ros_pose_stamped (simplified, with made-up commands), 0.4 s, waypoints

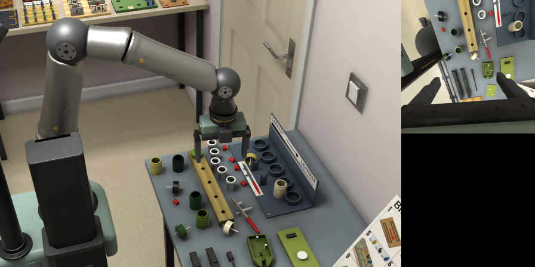R -88 -405 297, 0 0 -100, -14 -99 0, 110. Base. Camera -1084 -27 1241, 74 -24 -63, -30 -95 1
pose: {position: {x: -0.0878, y: -0.4054, z: 0.2965}, orientation: {x: -0.997, y: 0.071, z: 0.000, w: 0.000}}
gripper: {position: 0.1100}
base: {forward: 0.0000, left: 0.0000, turn_left: 0.000}

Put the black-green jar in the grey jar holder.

pose: {position: {x: -0.0442, y: -0.3972, z: 0.2972}, orientation: {x: -0.960, y: 0.282, z: 0.000, w: 0.000}}
